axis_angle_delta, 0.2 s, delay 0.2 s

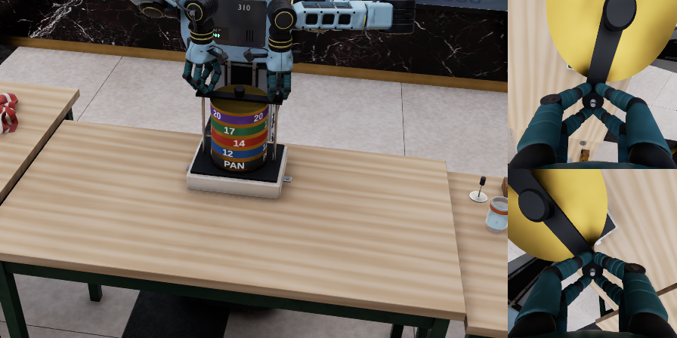R 351 -28 277, 0 0 -100, 82 -58 0, 0, tips 19 -7 130, 19 8 130, -19 10 131, -19 -9 131. L 348 172 275, 0 1 -100, -97 -25 0, 4, tips 19 11 130, 19 -9 131, -19 -5 130, -19 8 130. Base. Camera 1892 354 1145, -80 -12 -58, -17 98 3

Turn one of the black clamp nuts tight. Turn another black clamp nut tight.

right position: 0.0 -0.1 0.1; rotation: -0.01 0.00 -1.00 58.6; gripper: 0.0; thumb: 0.0 0.4 -0.2; index: 0.0 -0.7 -0.3; middle: 0.0 -1.0 -0.4; ring: 0.0 0.8 -0.3
left position: 0.0 -0.2 0.1; rotation: 0.00 0.00 -1.00 58.7; gripper: 0.0; thumb: 0.0 -0.4 -0.1; index: 0.0 1.1 -0.5; middle: 0.0 0.7 -0.3; ring: 0.0 -0.6 -0.3
base: 0.0 0.0 0.0
